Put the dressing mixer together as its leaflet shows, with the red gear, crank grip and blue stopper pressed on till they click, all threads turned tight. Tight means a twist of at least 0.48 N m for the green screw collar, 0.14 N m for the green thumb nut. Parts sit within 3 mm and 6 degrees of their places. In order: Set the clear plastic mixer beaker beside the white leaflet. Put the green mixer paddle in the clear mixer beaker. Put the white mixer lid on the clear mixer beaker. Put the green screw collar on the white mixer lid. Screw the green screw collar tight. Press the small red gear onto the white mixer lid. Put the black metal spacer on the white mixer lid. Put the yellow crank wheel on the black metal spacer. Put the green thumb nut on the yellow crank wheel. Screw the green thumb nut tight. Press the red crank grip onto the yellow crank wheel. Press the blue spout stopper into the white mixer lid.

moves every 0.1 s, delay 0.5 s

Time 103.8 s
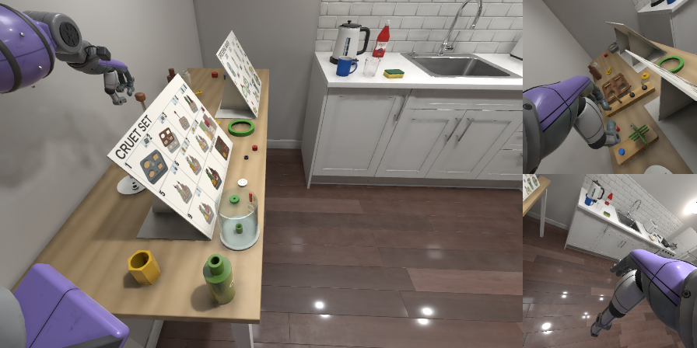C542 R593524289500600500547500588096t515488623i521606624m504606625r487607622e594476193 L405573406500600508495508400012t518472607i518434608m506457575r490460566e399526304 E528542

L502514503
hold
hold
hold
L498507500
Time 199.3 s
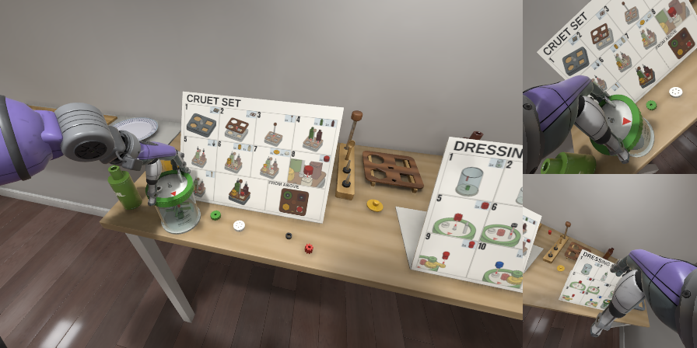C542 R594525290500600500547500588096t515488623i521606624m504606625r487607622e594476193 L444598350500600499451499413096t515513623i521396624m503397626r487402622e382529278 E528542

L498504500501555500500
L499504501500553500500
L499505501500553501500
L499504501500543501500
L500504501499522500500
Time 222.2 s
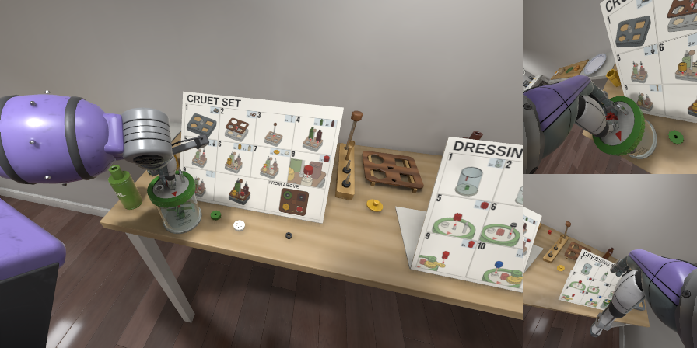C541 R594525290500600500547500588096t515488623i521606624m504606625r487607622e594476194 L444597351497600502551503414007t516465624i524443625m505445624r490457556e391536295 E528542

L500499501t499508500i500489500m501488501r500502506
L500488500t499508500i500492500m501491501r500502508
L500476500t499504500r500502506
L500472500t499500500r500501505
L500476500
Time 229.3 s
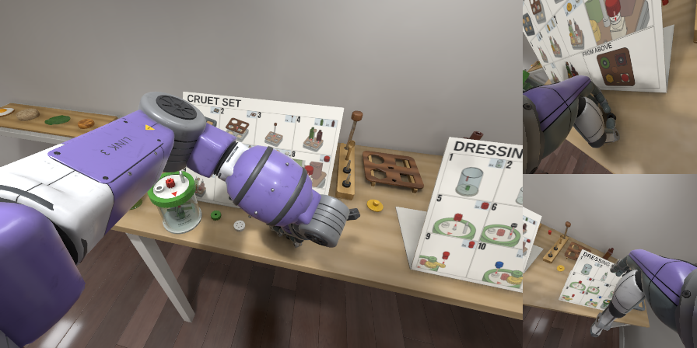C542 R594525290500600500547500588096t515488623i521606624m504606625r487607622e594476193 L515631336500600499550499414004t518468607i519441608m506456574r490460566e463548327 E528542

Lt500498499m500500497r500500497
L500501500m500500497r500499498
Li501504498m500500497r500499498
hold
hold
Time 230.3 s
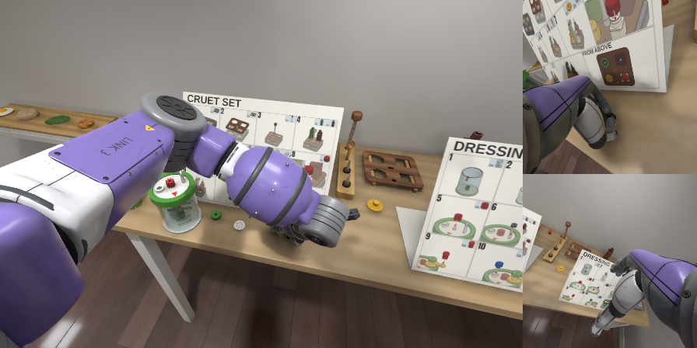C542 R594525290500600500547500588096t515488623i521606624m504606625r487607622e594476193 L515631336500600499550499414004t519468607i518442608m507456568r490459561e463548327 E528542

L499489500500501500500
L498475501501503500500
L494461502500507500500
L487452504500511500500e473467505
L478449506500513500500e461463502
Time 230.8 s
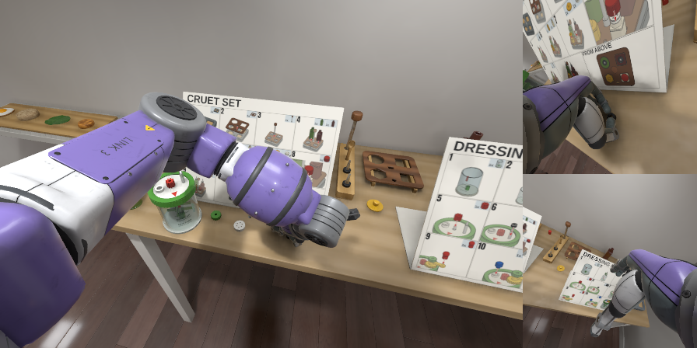C542 R594525290500600500547500588096t515488623i521606624m504606625r487607622e594476193 L515631336500600499550499414004t518468607i519442608m507456566r490458559e463548327 E528542

L470451509500514501500e451466497
L463455511499514501500e441471490
L458460512499514501500e434477483
L454465513500514500500e431485474
L451469514500515500500
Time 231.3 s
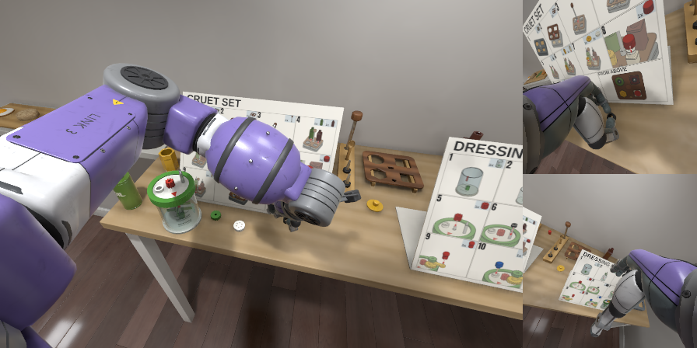C542 R594525290500600500547500588096t515488623i521606624m504606625r487607622e594476193 L511613337501600500539500408004t518467607i519442608m507455565r490458558e455539329 E528542

L449473515500515500500
L447477516500514500500
L446483516499514501500
L444488516499514501500
L448497515500514500500
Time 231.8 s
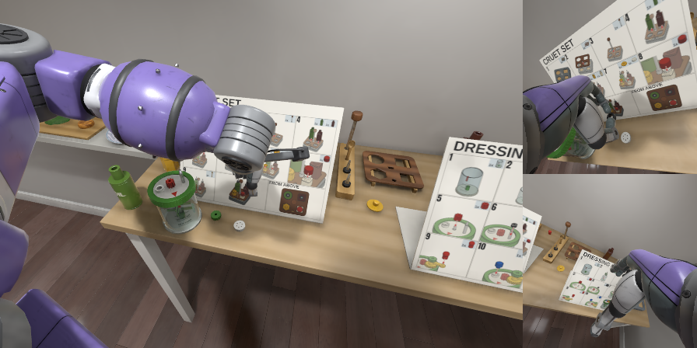C542 R594525290500600500547500588096t515488623i521606624m504606625r487607622e594476193 L490591343500600500514500401004t518467607i519442608m507455565r490458558e424525322 E528542

L454506514501512500500
L469514509500509501500e487513474
L484518504500506501500e494509486
L495512502e498505495
L499504501
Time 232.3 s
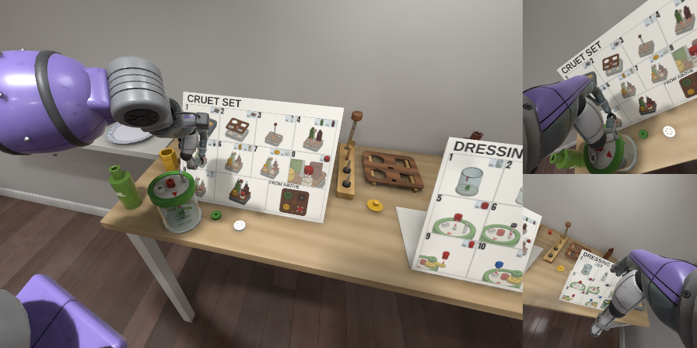C542 R594525290500600500547500588096t515488623i521606624m504606625r487607622e594476193 L461581351500600499487499401004t518467607i519442608m507455565r490458558e392531296 E528542

hold
hold
hold
L501502500
L501504500
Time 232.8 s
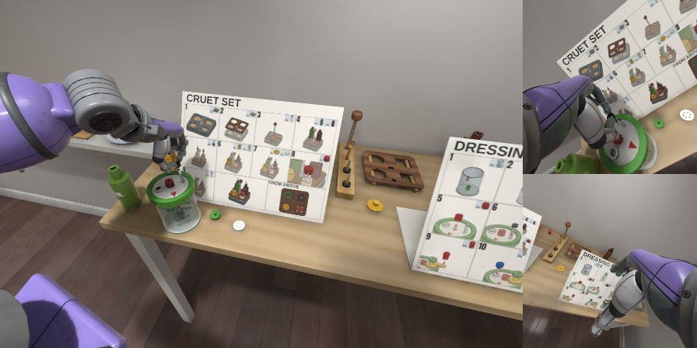C542 R594524290500600500547500588096t515488623i521606624m504606625r487607622e594476193 L450587354500600500475500403004t518467607i519442608m507455565r490458558e385537283 E528542

L501505500
L500505500501500499500
L500505500
L500505500
L500505500
L500506500
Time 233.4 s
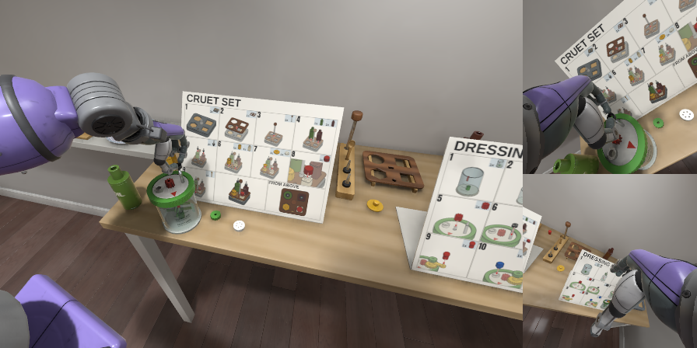C542 R594524290500600500547500588096t515488623i521606624m504606625r487607622e594476193 L450588354500600500475500403004t518467607i519442608m507455565r490458558e385537283 E528542

L500506500
L500505500
L500505500
L500505500
L500505500
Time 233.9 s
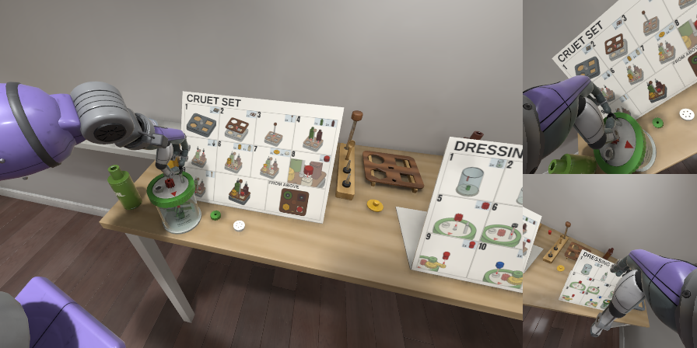C542 R594524290500600500547500588096t515488623i521606624m504606625r487607622e594476193 L450591354501600500475501403004t518467607i519442608m507455565r490458558e385537283 E528542

L500505500
L500506500
L500506500
L500506500
L501505500
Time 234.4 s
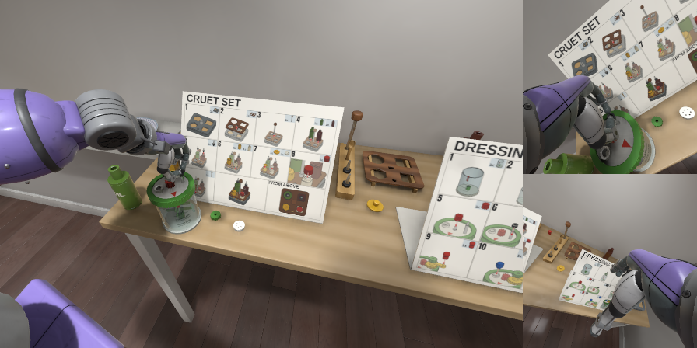C542 R594524290500600500547500588096t515488623i521606624m504606625r487607622e594476193 L450594354501600500475501403004t518467607i519442608m507455565r490458558e385537283 E528542

L501505500
L500505500
L500505500
L500506500
L500506500
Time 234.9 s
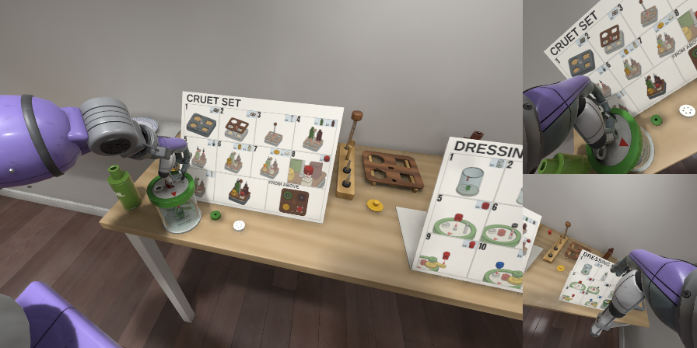C542 R594524290500600500547500588096t515488623i521606624m504606625r487607622e594476193 L450597354501600500475500403004t518467607i519442608m507455565r490458558e385537284 E528542

L500505500
L500503500
L500500500
hold
hold
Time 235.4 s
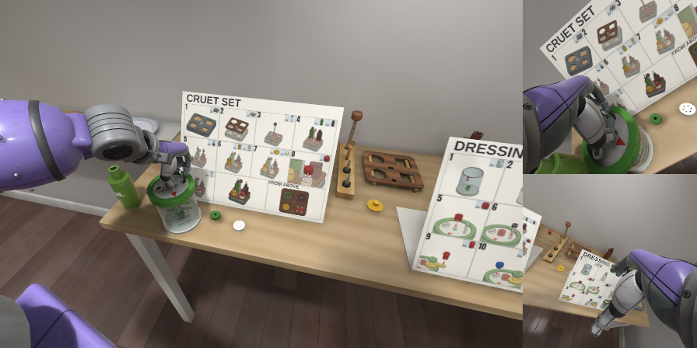C542 R594524290500600500547500588096t515488623i521606624m504606625r487607622e594476193 L450599354501600500475501403004t518467607i519442608m507455565r490458558e385537284 E528542

Lt501497498m500500499r500500499
hold
hold
Lt500498499i500503499
Lt500499500i500501500
Lt500501500i500499500m500500501r500500501
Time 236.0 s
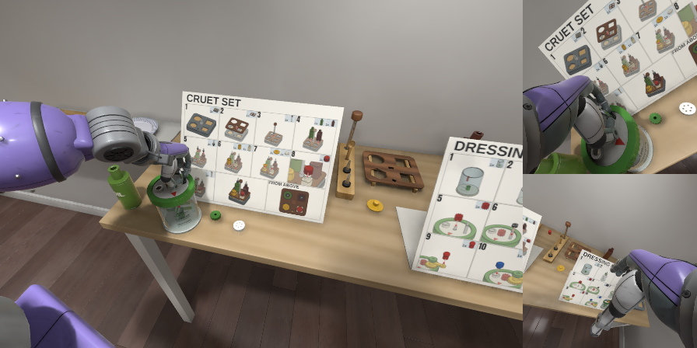C542 R594524290500600500547500588096t515488623i521606624m504606625r487607622e594476193 L450600354501600500475501403004t518467607i519442608m507455565r490458558e385537284 E528542

Lt500502500i500498500
Lt500503501i500497500
Lt499506500i499493500m500501503r500501503
Li499493500m500501505r500501505
Lm500500506r500501505
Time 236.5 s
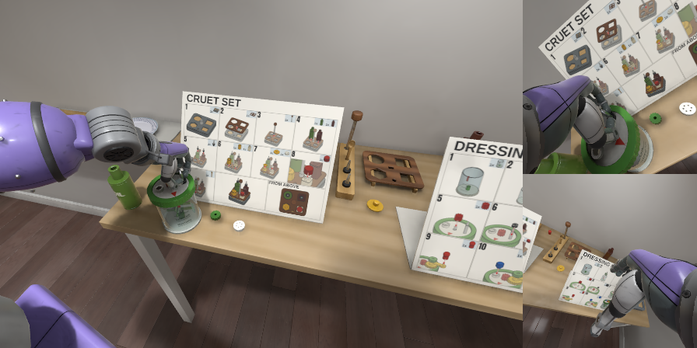C542 R594524290500600500547500588096t515488623i521606624m504606625r487607622e594476193 L450600354501600500475501403004t518468607i519442608m507455564r490458557e385537284 E528542

Lm500500506r500501505
hold
L500496500
L500486500r500500501
L500477499
L500472500
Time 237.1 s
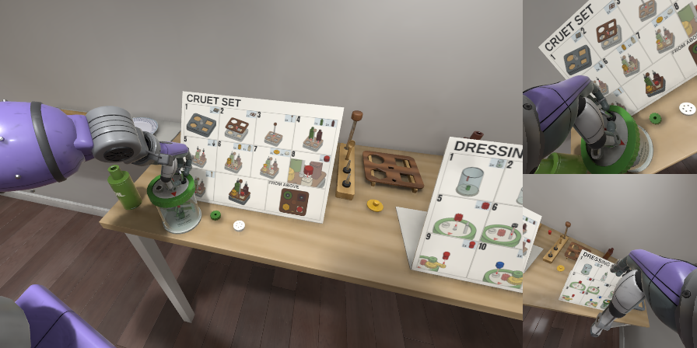C542 R594524290500600500547500588096t515488623i521606624m504606625r487607622e594476193 L450600354501600500475501403014t517474607i518434608m507456570r490459562e385537284 E528542

L500471500
L501467501
L502462503
L505453507499499501500
L509448513499498501500
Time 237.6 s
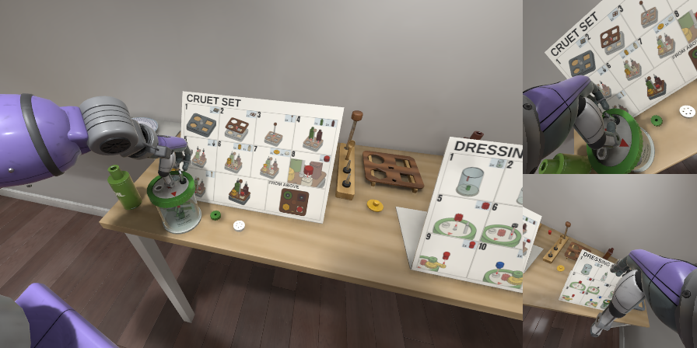C542 R594524290500600500547500588096t515488623i521606624m504606625r487607622e594476193 L450594354501600501475501403015t517474607i518433608m507456574r490460566e385537283 E528542

L515448520
L520451526500498500500
L522459530
L522468530e526476530
L518477524500499501500
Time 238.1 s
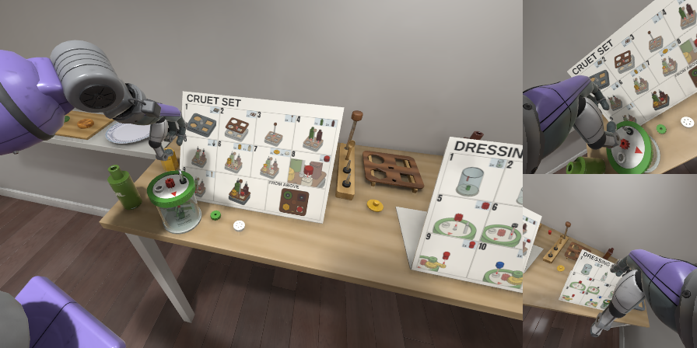C542 R594524290500600500547500588096t515488623i521606624m504606625r487607622e594476193 L451575356500600500476500403015t517474607i518433608m507456574r490460566e386535285 E528542

L511485516
L505495507
hold
hold
hold
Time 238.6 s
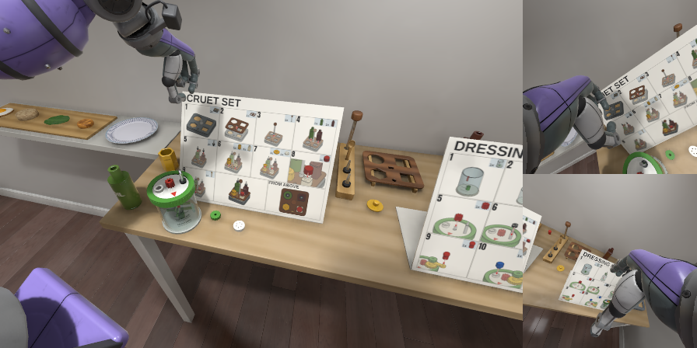C542 R594524290500600500547500588096t515488623i521606624m504606625r487607622e594476193 L461552369500600499478499402015t517474607i518433608m507456574r490460566e397524302 E528542

Li499499501m500500501
Lt501504506i499493508m499500508
Lt501516515i501479516m498492528
Lt499529517i502469515m498466546
Lt499531510i506471507m500443541
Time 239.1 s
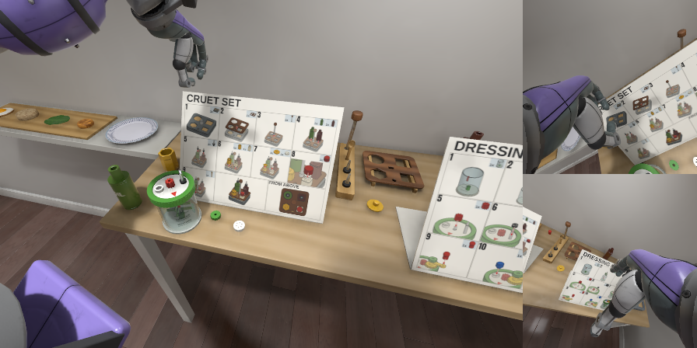C542 R594524290500600500547500588096t515488623i521606624m504606625r487607622e594476193 L464548373499600500479499402015t517474607i518433608m507456574r490460566e402521306 E528542

Lt498523502i506483501m501453524
Lt498511498i505493498m502470504
Lm501486500
Li501499500
hold
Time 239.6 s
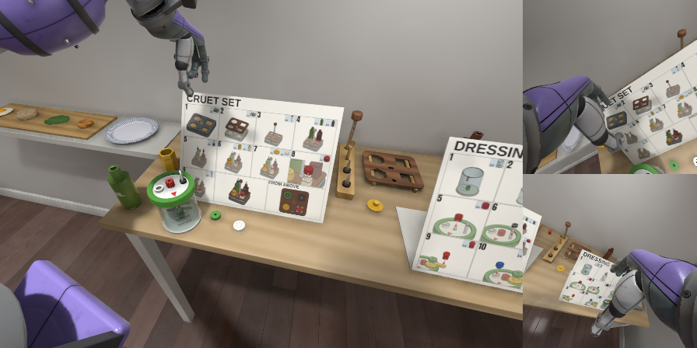C542 R594524290500600500547500588096t515488623i521606624m504606625r487607622e594476193 L464548373499600500479500402058t517495624i518405626m504439613r490460566e401521306 E528542

Lt500501500
hold
hold
B502500497
B505499489
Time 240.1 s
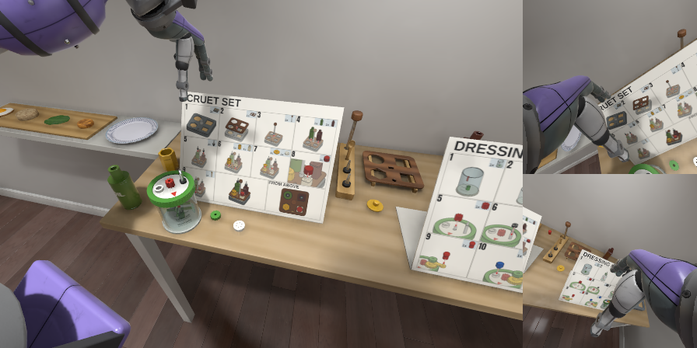C542 R594524290500600500547500588096t515488623i521606624m504606625r487607622e594476193 L464548373499600500479499402096t515511623i524396625m506394626r490460566e401521306 E528542

B510499478
B516498467
L501501501500500500500 B521498457
L501501502 B524497449
B528496441
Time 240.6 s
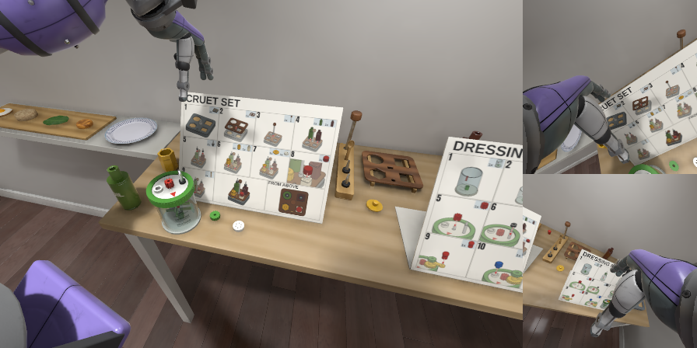C541 R594524290500600500547500588096t515488623i521606624m504606625r487607622e594476193 L464548373499600500479500402096t515512623i524394624m506394626r490460566e401521305 E528542

B532495434
B534495429
B536494423
B537494421
B538494420
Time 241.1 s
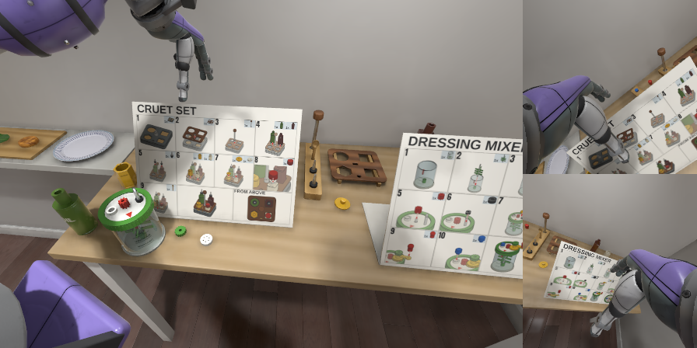C542 R594524290500600500547500588096t515488623i521606624m504606625r487607622e594476194 L464548373500600500479500402096t515512623i524394624m506394626r490460566e399521302 E528542

B539493418
B537493420
B536494422
B535495426
B533495432
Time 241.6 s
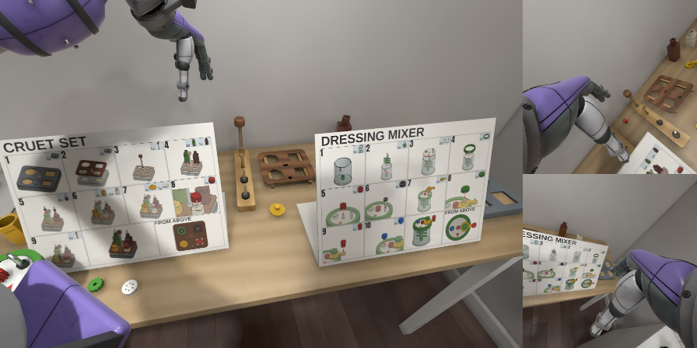C542 R594524290500600500547500588096t515488623i521606624m504606625r487607622e594476194 L464548373500600500479499402096t515512623i524394624m506394626r490460566e398521301 E528542

B530495437
B526496444
B523497452
B518498462
B514499470
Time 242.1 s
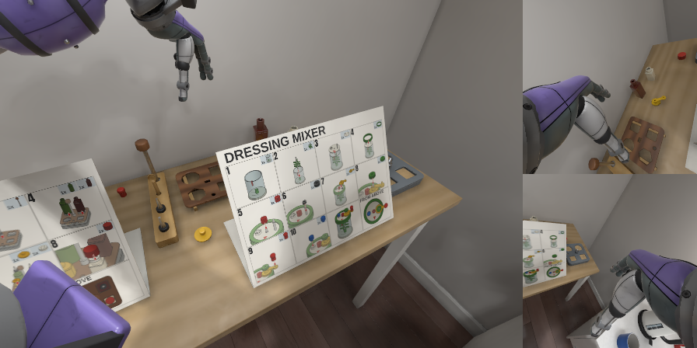C542 R594524290500600500547500589096t515488623i521606624m504606625r487607622e594476194 L464548373499600500479499402096t515512623i524394624m506394626r490460566e398521302 E528542

B508499481
hold
hold
hold
hold
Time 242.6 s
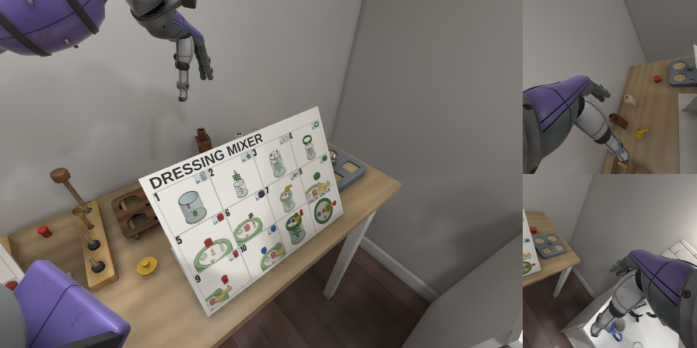C542 R594524290500600500547500589096t515488623i521606624m504606625r487607622e594476193 L464548373499600500479499402096t515512623i524394624m506394626r490460566e400521304 E528542

hold
hold
hold
hold
hold
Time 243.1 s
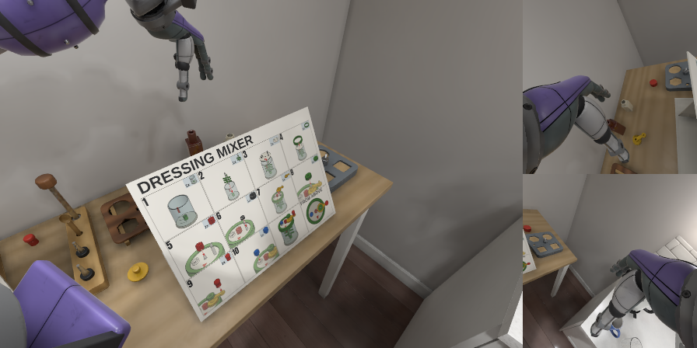C541 R594524290500600500547500588096t515488623i521606624m504606625r487607622e594476193 L464548373500600500479500402096t515512623i524394624m506394626r490460566e402521306 E528542

hold
L497512504501499501500t500498500i500505501m500502499
L494526507502497501500t500493501i500510501m500508499
L492536509502496501500t500488501i500514501m500512500
L490540510502496501500t500485501i500512500m500513500
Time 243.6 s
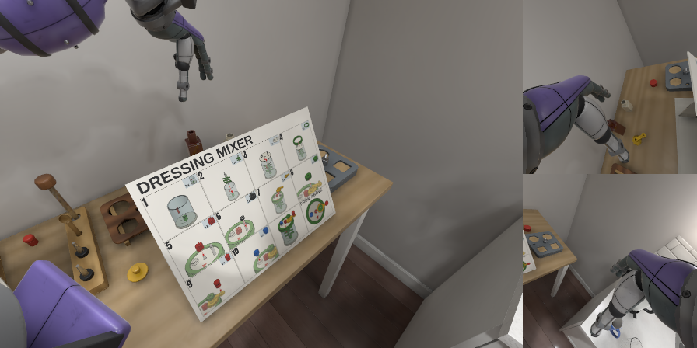C542 R594524290500600500547500588096t515488623i521606624m504606625r487607622e594476193 L464548373500600500479500402096t515512623i524394624m506394626r490460566e401521306 E528542

L490543511503495502500t500487501i500511500m500513501
L490542511503495502500t500487500i500511500m500512500
L491541510503496501500t500487500i500512500m500512500
L492542509503496501500t500488500i500512500m500512500
L494537507502497501500t500490500i500512500m500512500
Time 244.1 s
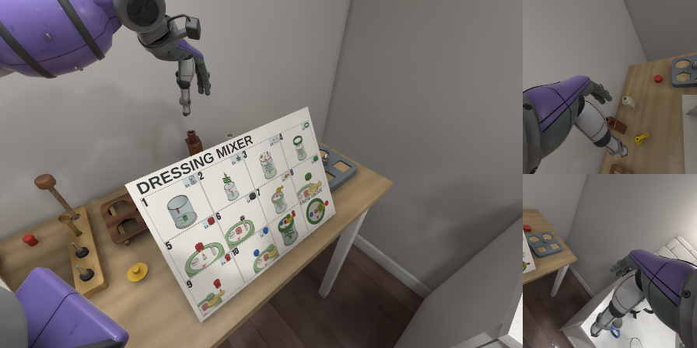C542 R594524290500600500547500588096t515488623i521606624m504606625r487607622e594476193 L461559376498600502483502401083t515503624i524407626m506403625r490460566e400524305 E528542

L497532504t500491500i500505500m500511500
L498530502t500496500i500505500m500505500e503502503
L499529501t500497500m500504500
L499528501i500502500m500501500
L500529500t500494499i499504499m500504499r500500499
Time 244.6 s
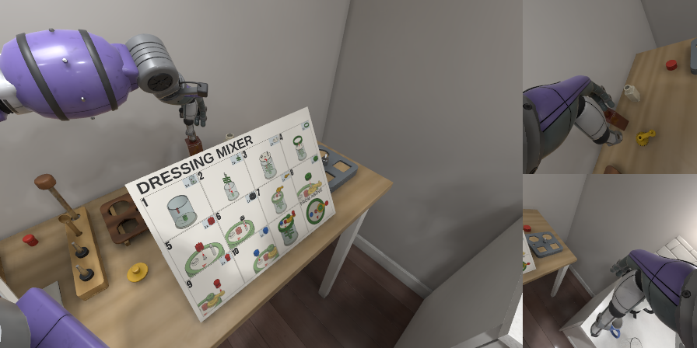C542 R594524290500600500547500588096t515488623i521606624m504606625r487607622e594476193 L456581382495600506491506401045t515483625i524425626m506422625r490460566e399529305 E528542

L500528500t500498500i500501500m500501500r500500501
L500523500
L500513500r500500501
hold
hold
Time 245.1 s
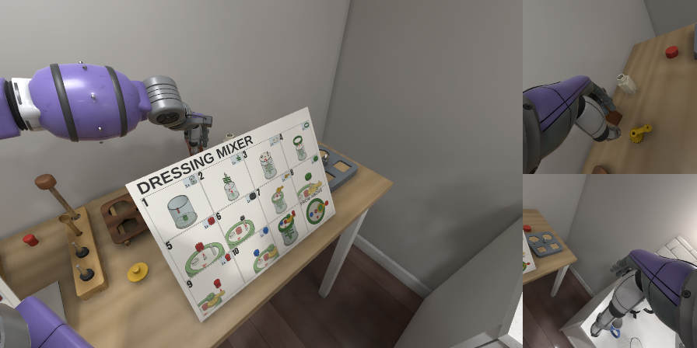C542 R594525290500600500547500588096t515488623i521606624m504606625r487607622e594476193 L455597383494600506492506400031t515477625i524431626m506431625r490460566e401532306 E528542

L498511500
L497522501
L497525502
L498523502
L498524501
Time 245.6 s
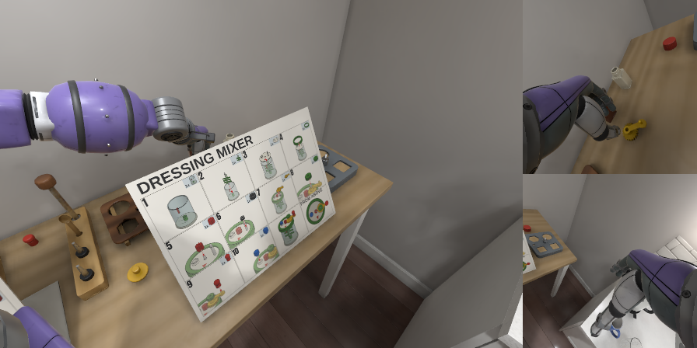C542 R594524290500600500547500588096t515488623i521606624m504606625r487607622e594476193 L455605383494600506492506401028t515475625i524432626m506432625r490460566e402534308 E528542

L499523501e507504506
L498522502e508504506
L499519502e507505505
L500512501
hold
